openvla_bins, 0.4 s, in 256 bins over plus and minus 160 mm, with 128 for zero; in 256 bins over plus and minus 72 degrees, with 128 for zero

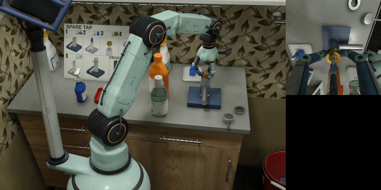R 297 -103 1521, 6 76 65, -62 53 -57, 37, tips 0 -27 148, 23 13 147, -23 13 148. Camera 1069, -6 -77 -64

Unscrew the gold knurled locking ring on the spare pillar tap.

128 128 128 128 128 128 35 128 142 120 112 119 116 144 118 116
